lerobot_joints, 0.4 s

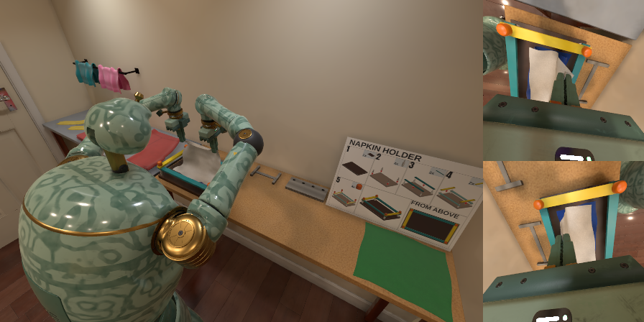R joints 127 3 -93 71 144 -115 16, 564 26 179, 8 -2 -100, -100 -2 -8, 2. L joints 117 44 -80 95 142 -128 9, 571 231 170, 7 -3 -100, 100 2 7, 2. Torso joints 171. Base. Camera -76 -507 687, 70 43 -57, 52 -85 0
{"right_j1.pos": 127.5, "right_j2.pos": 2.6, "right_j3.pos": -93.4, "right_j4.pos": 71.4, "right_j5.pos": 143.5, "right_j6.pos": -115.1, "right_j7.pos": 15.5, "right_grip.pos": 2, "left_j1.pos": 116.6, "left_j2.pos": 44.0, "left_j3.pos": -79.8, "left_j4.pos": 94.5, "left_j5.pos": 142.2, "left_j6.pos": -128.1, "left_j7.pos": 8.9, "left_grip.pos": 2, "t1.pos": 171.4, "forward.pos": 0.0, "left.pos": 0.0, "turn_left.pos": 0.0}

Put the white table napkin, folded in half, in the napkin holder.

{"right_j1.pos": 124.4, "right_j2.pos": 0.0, "right_j3.pos": -93.6, "right_j4.pos": 64.1, "right_j5.pos": 142.9, "right_j6.pos": -116.3, "right_j7.pos": 11.3, "right_grip.pos": 0, "left_j1.pos": 113.9, "left_j2.pos": 41.7, "left_j3.pos": -79.5, "left_j4.pos": 89.6, "left_j5.pos": 140.1, "left_j6.pos": -127.8, "left_j7.pos": 5.7, "left_grip.pos": 3, "t1.pos": 171.4, "forward.pos": 0.0, "left.pos": 0.1, "turn_left.pos": 0.0}
